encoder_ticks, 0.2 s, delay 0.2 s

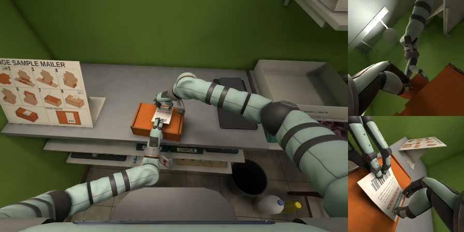R joints 59 21 -66 73 76 -53 -2, 508 43 973, 17 -4 -98, 30 95 1, 36, tips 13 15 105, 18 63 105, 3 64 105. L joints 15 22 -66 87 56 81 -80, 422 54 983, 95 -14 -26, -27 1 -96, 0, tips 12 -35 104, 17 -42 105, 3 -44 105. Torso joints 404. Base. Head 0 54. Camera 70 0 1526, 57 0 -82, 0 -100 0
2719,2292,1301,2884,2909,1450,2022,36,13,15,105,18,63,105,3,64,105,2214,2299,1291,3032,2686,2964,1133,0,12,-35,104,17,-42,105,3,-44,105,404,0,0,2048,2048,2666

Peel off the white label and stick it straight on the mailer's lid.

2708,2281,1299,2859,2905,1469,1997,36,13,15,105,18,63,105,4,64,105,2214,2299,1292,3033,2687,2964,1132,0,12,-50,98,16,-29,99,4,-40,103,404,0,0,2048,2048,2667
